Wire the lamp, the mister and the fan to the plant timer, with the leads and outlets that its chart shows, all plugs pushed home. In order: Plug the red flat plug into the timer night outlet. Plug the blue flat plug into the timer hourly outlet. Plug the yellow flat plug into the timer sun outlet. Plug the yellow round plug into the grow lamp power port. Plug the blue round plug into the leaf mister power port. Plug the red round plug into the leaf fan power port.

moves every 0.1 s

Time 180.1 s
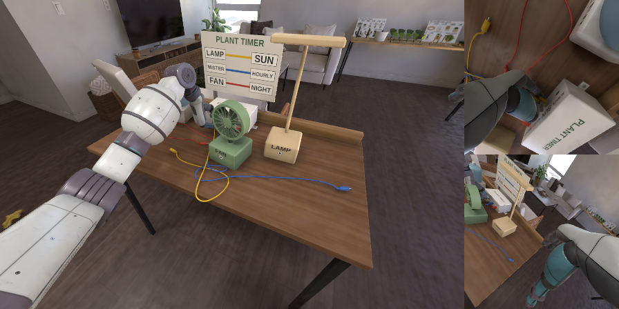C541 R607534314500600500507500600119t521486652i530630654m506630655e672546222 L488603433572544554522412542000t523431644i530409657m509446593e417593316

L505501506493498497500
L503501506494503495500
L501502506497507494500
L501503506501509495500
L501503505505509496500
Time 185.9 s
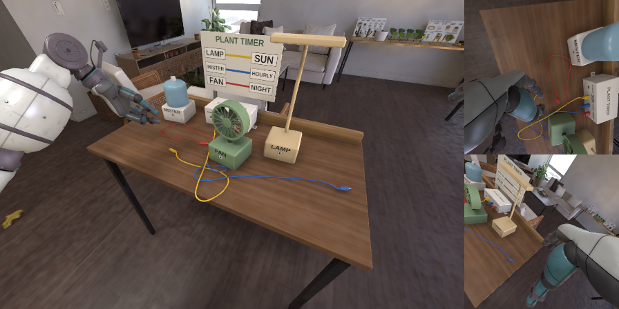C542 R607534314500600500507500600119t521486652i530630654m506630655e672546222 L435574389592539501538410480000t523439648i530396655m509446593e365584288

L475483474508516502500e473481479
L485490484505510501500
L495496494
hold
hold
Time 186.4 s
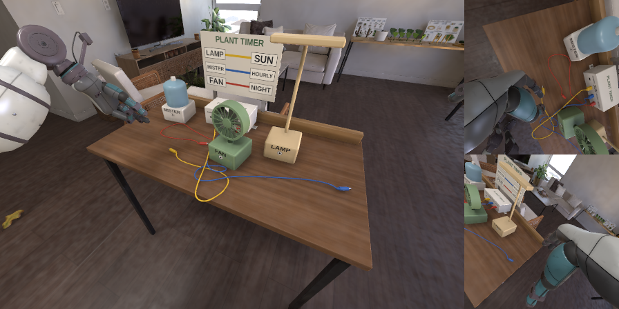C542 R607534314500600500507500600119t521486652i530630654m506630655e671546222 L430571383591540492536412471000t523439648i530396655m509446593e358579282

hold
L499500500
hold
L499500500
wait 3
R500499500 L500499500
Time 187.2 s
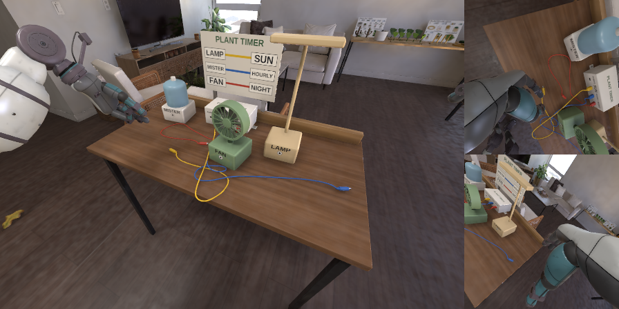C542 R607534314500600500507500600119t521486652i530630654m506630655e672546222 L429571383591540492536412471000t523439648i530396655m509446593e358579282

R500495500e500496502 L500495500e501497501
R500490500e499492502 L500489500e502492501
R500485499e499487501 L500484500e503487500
R500481499e499484502 L500480500e503483500
R500476499e498483506 L500476500501500500500e504481501
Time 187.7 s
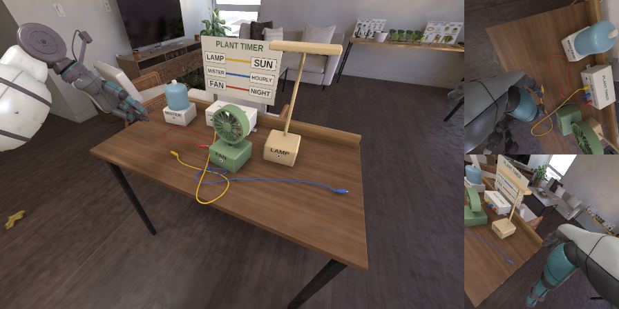C542 R607534315500600500507500600119t521486652i530630654m506630655e671547224 L429570384591540492536412471000t523439648i530396655m509446593e359580284

R500472500e498483509 L500472500e504478502
R500472500e498481508 L500472500e504477502
R500475500e498480504 L500475500e503477501
R499476500501500500500e499479502 L500476500e502477500
R500478500e499479500 L500478500e502478500
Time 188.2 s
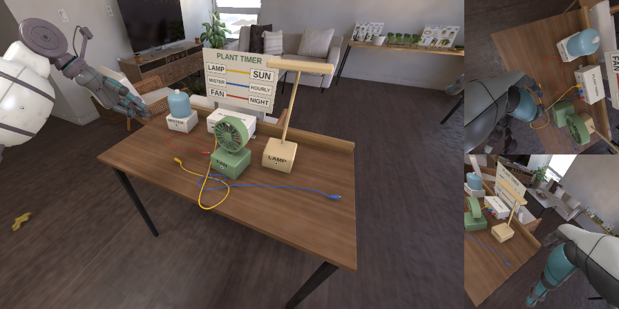C542 R607532318500600500507500600119t521486652i530630654m506630655e670549230 L430568387591540493536412470000t523439648i530396655m509446593e361580287

R500478500e499480501 L500478500e502479500
R500479500e499481501 L500478500e502479500
R500479500e499481501 L500478500e502479500
R500479499e499481500 L500479500e503480499
R500479499e499479498 L500479500e503479498
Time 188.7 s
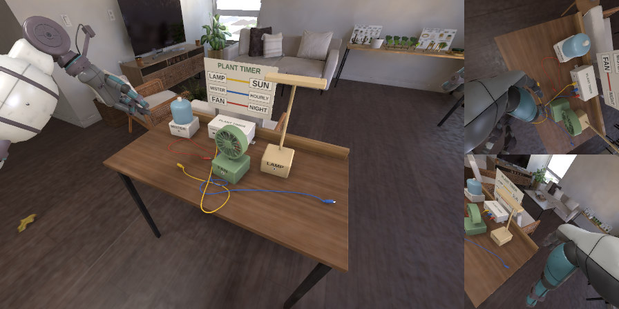C542 R607532321500600501507499600119t521486652i530630654m506630655e670550234 L430568390591540493536412470000t523439648i530396655m509446593e362581290

R500478499e499477498 L500477500501500500500e503476498
R500477500e499477498 L500476499e502475498
R500477500501500500500e499477497 L500477499e502476498
R500479499e499479496 L500479500e503477498
R500479499e498479497 L500479500e504476498
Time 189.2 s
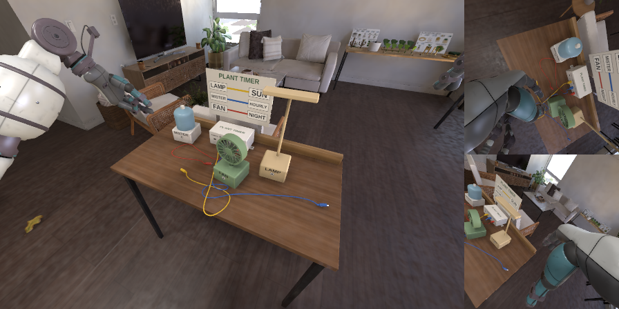C542 R608533326500600501507499600119t521486652i530630654m506630655e670552238 L430569395591540493536412469000t523439648i530396655m509446593e364581294

R500476499e498477498 L500477500e504474497
R500478500e498477496 L500477499e504474496
R499479500e498477495 L500479499e505475496
R500480500e497478495 L500481500e506476495
R500479500e497478495 L500481500e507475495
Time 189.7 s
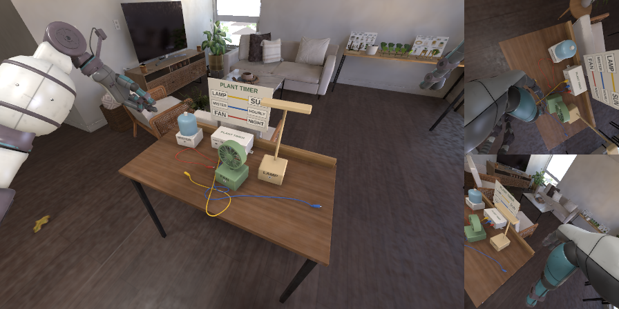C542 R608536334500600501507499600119t521486652i530630654m506630655e669554244 L431572403591540493536412469000t523439648i530396655m509446593e367582301

R500481500e496479495 L500481500e508475495
R500485501e496481494 L500486500e509477494
R500490502e495484493 L500493500e510480493
R500497502499500500500e496491497 L500499501499500500500e509488496
R500502502 L501504501e506497499
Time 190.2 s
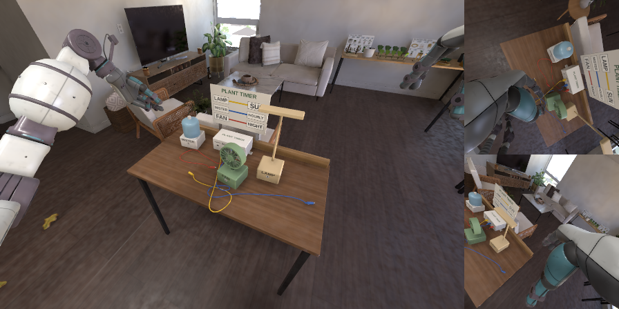C542 R609541347500600501507499600119t521486652i530630654m506630655e668558254 L431577416592539493535412469000t523439648i530396655m509446593e372584310

R500505503499500500500 L501509501498500501500e503504502
hold
hold
hold
hold
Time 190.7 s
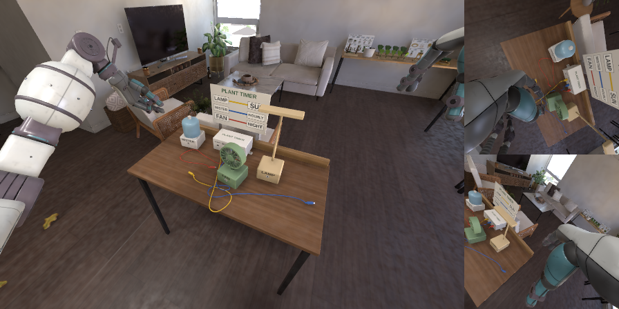C542 R609542347500600500507500600119t521486652i530630654m506630655e667558254 L432579416591540492536411471000t523439648i530396655m509446593e373585310

R500499499 B501502499
B504506498
B507511497
B510515495
B513520494
